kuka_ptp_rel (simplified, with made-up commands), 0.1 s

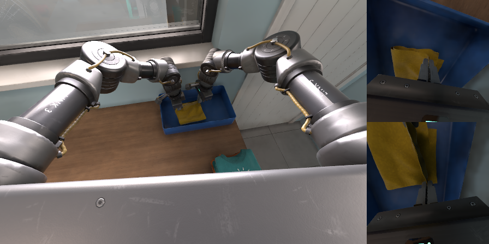R joints 81 6 -125 59 -47 9 40, 620 -123 47, 8 10 -99, 94 33 11, 2. L joints 80 -7 -126 57 -47 9 -100, 579 -4 45, 6 -14 -99, 99 16 4, 2. Torso joints 807. Base. Camera 115 -4 724, 48 -3 -88, -6 -100 0

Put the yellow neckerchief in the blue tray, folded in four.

R: PTP_REL {A1 -0.05, A2 0.00, A3 -0.01, A4 -0.06, A5 0.03, A6 0.00, A7 -0.04}
R: GRIP(0.0)
L: PTP_REL {A1 -0.08, A2 -0.05, A3 -0.05, A4 -0.19, A5 0.05, A6 0.07, A7 -0.08}
L: GRIP(0.0)
